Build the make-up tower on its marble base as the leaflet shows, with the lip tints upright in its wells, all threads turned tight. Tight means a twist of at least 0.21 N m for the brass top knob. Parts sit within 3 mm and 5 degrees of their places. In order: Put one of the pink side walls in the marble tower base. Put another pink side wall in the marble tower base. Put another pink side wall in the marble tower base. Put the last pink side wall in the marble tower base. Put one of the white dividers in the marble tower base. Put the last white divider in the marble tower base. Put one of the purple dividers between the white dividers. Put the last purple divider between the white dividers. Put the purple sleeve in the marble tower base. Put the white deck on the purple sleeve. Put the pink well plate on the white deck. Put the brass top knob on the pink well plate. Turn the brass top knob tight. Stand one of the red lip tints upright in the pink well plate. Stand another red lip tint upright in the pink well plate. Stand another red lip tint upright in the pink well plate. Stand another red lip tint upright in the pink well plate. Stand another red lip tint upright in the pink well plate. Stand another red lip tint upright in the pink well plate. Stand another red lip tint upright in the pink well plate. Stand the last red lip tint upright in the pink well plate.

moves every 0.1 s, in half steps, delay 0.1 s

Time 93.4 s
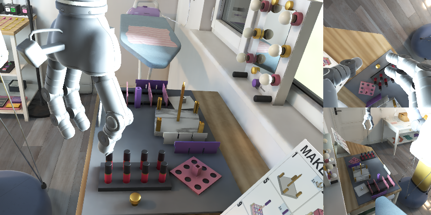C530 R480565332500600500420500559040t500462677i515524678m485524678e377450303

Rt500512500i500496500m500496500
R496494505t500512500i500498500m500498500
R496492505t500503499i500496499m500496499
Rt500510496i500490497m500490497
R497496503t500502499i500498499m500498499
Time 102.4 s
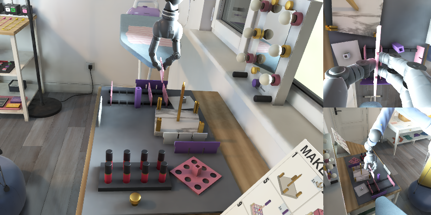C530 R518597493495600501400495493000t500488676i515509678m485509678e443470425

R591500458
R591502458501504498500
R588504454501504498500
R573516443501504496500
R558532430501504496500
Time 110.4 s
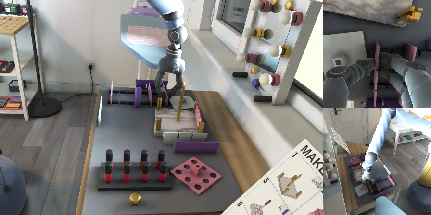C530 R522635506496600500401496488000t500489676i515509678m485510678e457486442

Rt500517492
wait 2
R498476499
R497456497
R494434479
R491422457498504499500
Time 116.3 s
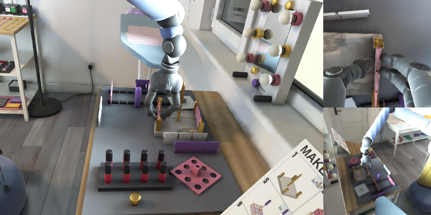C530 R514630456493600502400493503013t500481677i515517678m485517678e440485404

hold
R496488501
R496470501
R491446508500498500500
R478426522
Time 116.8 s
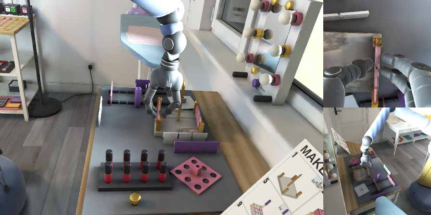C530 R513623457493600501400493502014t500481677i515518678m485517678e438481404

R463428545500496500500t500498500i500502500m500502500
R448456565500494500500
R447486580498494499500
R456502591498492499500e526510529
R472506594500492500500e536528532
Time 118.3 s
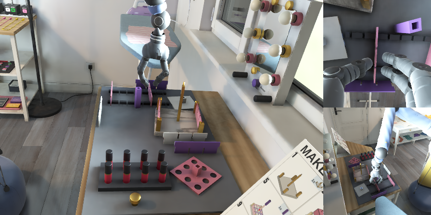C530 R505626513495600499401495488018t500479677i515519678m485519678e452476440

hold
hold
R496496501500498500500
hold
hold
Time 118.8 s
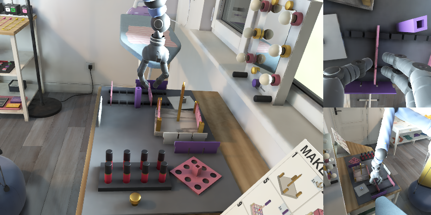C530 R504626513495600499401495487018t500479677i515519678m485519678e453477440

hold
hold
R497496497
hold
R496496499
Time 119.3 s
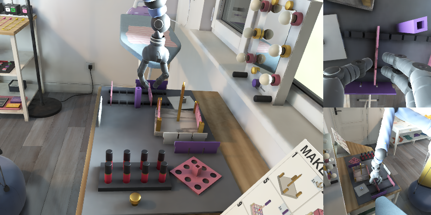C530 R504626512495600499401495488018t500479677i515519678m485519678e452477440

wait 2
R498512499
R498528499
R498534499
R498530499501500498500
R498518499
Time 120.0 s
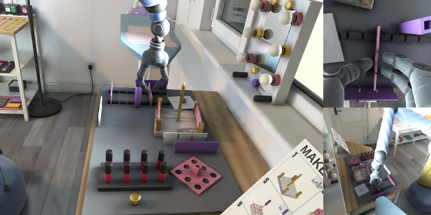C530 R505633512495600499401495488018t500479677i515519678m485519678e455480441

hold
hold
Rt500504500i500495500m500496500
Rt500505500i500494500m500495500
Rt500505500m500495500
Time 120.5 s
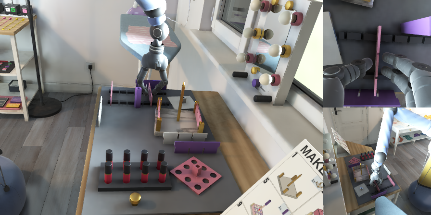C530 R505635512496600500401496488012t500482677i515516678m485517678e455481441

Rt500505500i500494500m500495500
Rt500505500i500494500m500495500
Rt500505500i500494500m500495500
Rt500505500i500495500m500495500
Rt500503499i500496499m500498499
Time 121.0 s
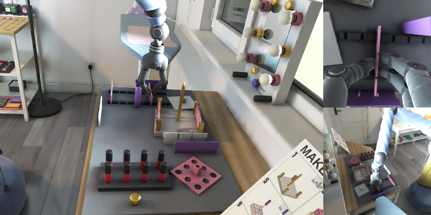C530 R505634512496600500401496488001t500487677i515510679m485511679e455481441

Rt500509496i500492496m500493497
Rt500515492i500487493m500489494
Rt500517491i500486493m500487494
Rt500517491i500485493m500487494
Rt500517492
hold
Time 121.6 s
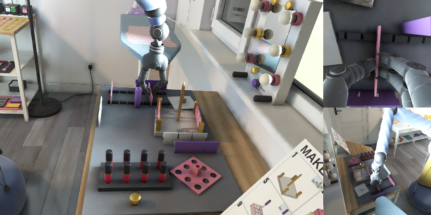C530 R505635512496600500401496488000t500489676i515509678m485510678e455481441

hold
hold
hold
R497496501
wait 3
R496474501
R499454497500498500500
R507448490500486500500
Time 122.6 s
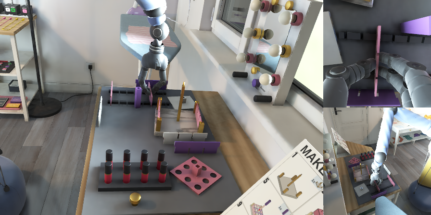C530 R505632512496600500401496487000t500489676i515509678m485510678e453479440

R517458480500472500500
R522470476500466500500
R526480472500464500500
R525484474500464500500
R523484474500462500500
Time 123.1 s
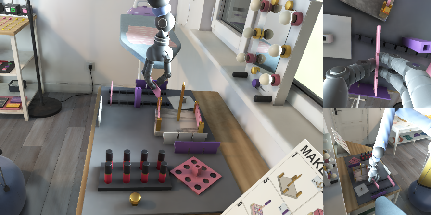C530 R511623506496600499409496458000t500489676i515509678m485510678e451472441

R521482473500462500500
R523484474500464500500
R523484474500464500500
R523482474500464500500
R523484474500464500500
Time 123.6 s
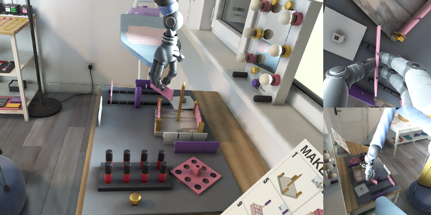C530 R517620500496600498427495432000t500489676i515509678m485510678e449467444

R523484474500464500500
R523482474500464500500
R521482473500464500500
R523484474502464501500
R524484472499464502500
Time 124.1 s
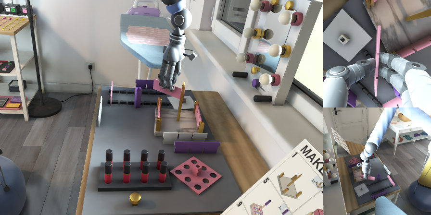C530 R524617493496600497454495411000t500489676i515509678m485510678e447463448

R523484474499464502500
R523484474500462500500
R523482474502462501500
R522484476502466501500
R517496480500474500500
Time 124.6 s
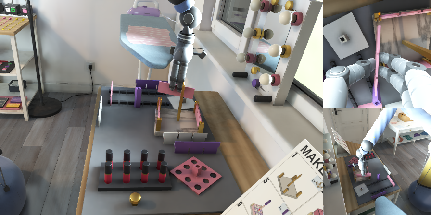C530 R532613485495600496487495401000t500489676i515509678m485510678e447460454

R511508487500482500500
R504506493500490500500
hold
hold
hold
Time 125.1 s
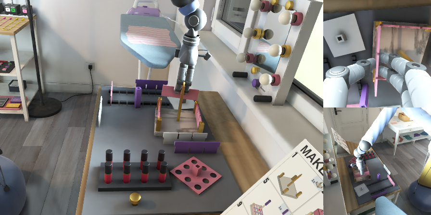C530 R534615483495600495499495400000t500489676i515509678m485510678e448461455

R496502499498502499500
R496508499496502499500
R496510499
R496506499
R498504499
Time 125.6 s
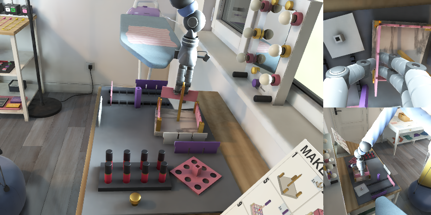C530 R534617483496600494498494400000t500489676i515509678m485510678e448462457

R500502500
R498502499500500494500
R494504500501500492500
R494508500500500494500
R494516500
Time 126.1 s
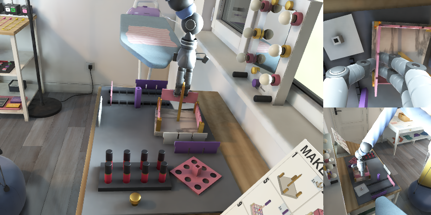C530 R534619483499600494498494400000t500489676i515509678m485510678e448462455

R496528501
R498536499
R498534499
R496524501
R496514501
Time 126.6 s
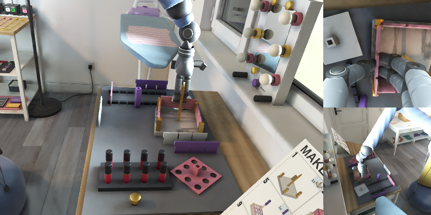C530 R534628483500600494498494400000t500489676i515509678m485510678e452468456

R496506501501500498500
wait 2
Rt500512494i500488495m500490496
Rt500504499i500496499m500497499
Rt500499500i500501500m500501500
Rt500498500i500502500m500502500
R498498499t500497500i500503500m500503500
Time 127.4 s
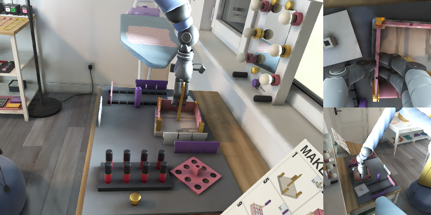C530 R533630483500600494498494400002t500487677i515511679m485512678e452468456

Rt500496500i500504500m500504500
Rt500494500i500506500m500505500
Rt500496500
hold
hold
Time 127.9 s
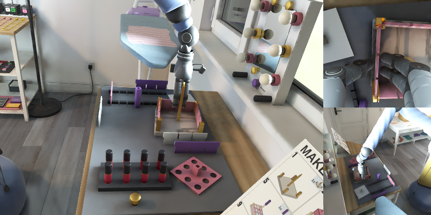C530 R534630483500600494498494400013t500481677i515517679m485517678e452468456

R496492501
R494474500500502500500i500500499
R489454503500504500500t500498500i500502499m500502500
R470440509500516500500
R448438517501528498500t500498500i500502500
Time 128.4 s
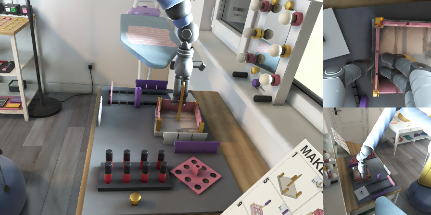C530 R532624483500600494495494400015t500481677i515518678m485518678e448463453

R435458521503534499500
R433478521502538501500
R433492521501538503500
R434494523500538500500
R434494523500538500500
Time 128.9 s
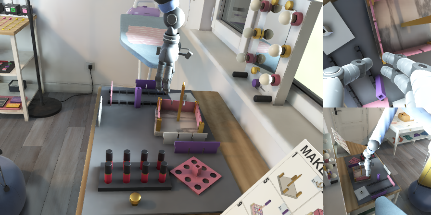C530 R515616489500600496462496407017t500479677i515519678m485519678e443458442

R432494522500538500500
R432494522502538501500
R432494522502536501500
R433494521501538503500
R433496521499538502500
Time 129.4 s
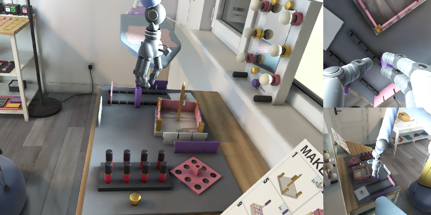C530 R496616496499600497430497429017t500479677i515519678m485519678e440459432

R432494522499538502500
R432494522500536500500
R435494521502536501500
R432494522501538503500
R432496522499538502500
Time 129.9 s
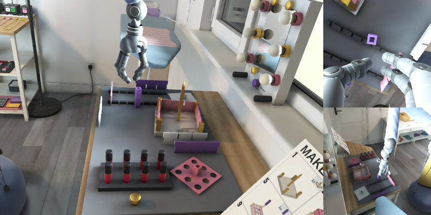C530 R480615501498600498411497454017t500479677i515519678m485519678e438461426

R432502522499538502500
R434518523501538503500e513526493
R440536519501534503500
R458546512500522500500
R479546506500510500500
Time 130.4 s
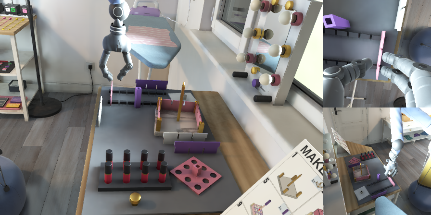C530 R463621506496600499401496486017t500479677i515519678m485519678e442467425

R494528500
R498506499
hold
hold
R497512503
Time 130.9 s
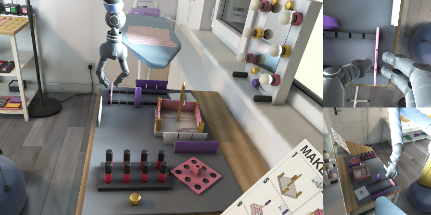C530 R462626507496600499401496488017t500479677i515519678m485519678e444470426

R499530504
R499538502
R498534499
R496518499
hold
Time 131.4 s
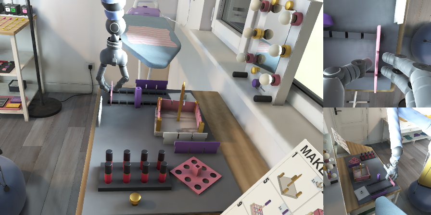C530 R462634507496600499401496488017t500479677i515519678m485519678e448475428

hold
Rt500504500i500496500m500496500
Rt500505500m500495500
Rt500505500i500495500m500495500
Rt500505500i500495500m500495500
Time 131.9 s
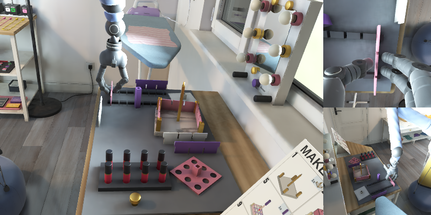C530 R462634507496600499401496488011t500483677i515516678m485516678e448475428

Rt500505500i500495500m500495500
Rt500505500i500495500m500495500
Rt500505500i500495500m500495500
Rt500500499i500498500m500499500
Rt500506497i500496498m500495498
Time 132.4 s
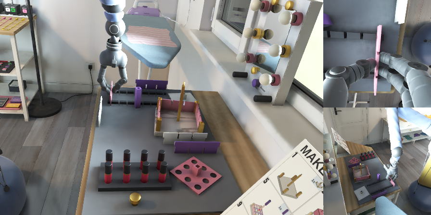C530 R462634507496600499401496488001t500488677i515511679m485511679e447475428

Rt500513494i500491496m500490495
Rt500518491i500488494m500486493
Rt500517492m500487494
Rt500517492i500488494
hold
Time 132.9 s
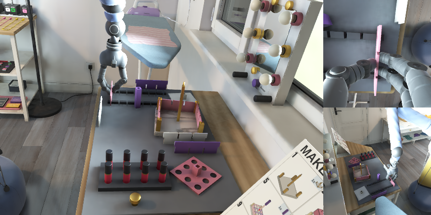C530 R462634507496600499401496488000t500489676i515510678m485510678e448475428

Ri500488495
R496494499
R496476499
R499452497500502500500e482470492
R509430486500510500500e464444488
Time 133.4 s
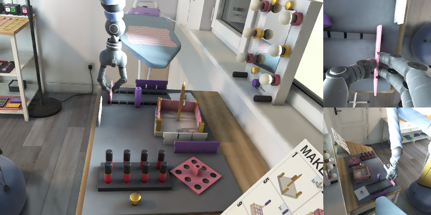C530 R462631507496600499401496488000t500489676i515510678m485510678e445472427

R520418471501518498500e454446473
R531430455501528498500e456466453
R540452446500534500500
R544468441500536500500
R546470441499538497500
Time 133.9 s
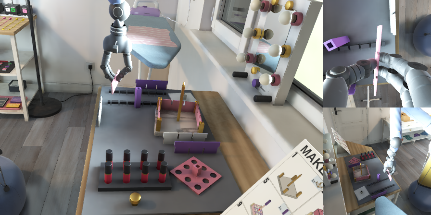C530 R470615497497600501401497511000t500489676i515510678m485510678e434463415

R542468442499538497500
R542468440499538497500
R542470440501536498500e476494471
R544468441501538498500e476492476
R544468441501538498500
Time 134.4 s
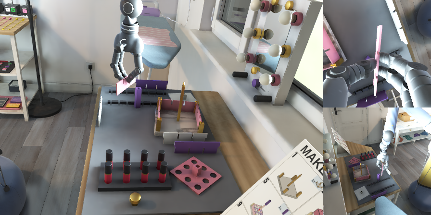C530 R483608481499600503410498544000t500489676i515510678m485510678e426460405

R544470441501538498500
R544472441501538498500
R545474443500536500500
R548480448500536500500
R551488453501538498500
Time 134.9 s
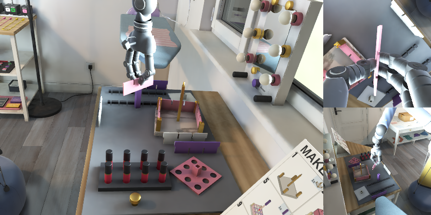C530 R496601465500600504431497573000t500489676i515510678m485510678e421460399

R552496456501538498500
R554502456501536498500
R558510462501536498500e525534500
R563516466503538499500e532542504
R565522468503538499500
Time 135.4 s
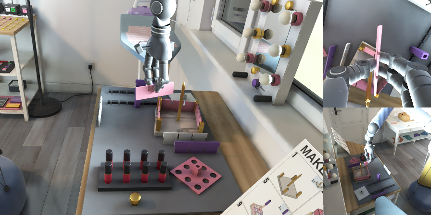C530 R512603454502600505461496592000t500489676i515510678m485510678e425468397

R564526470503538499500
R566528471501538498500
R563528472501536498500
R549528478501528498500
R530526486501518498500
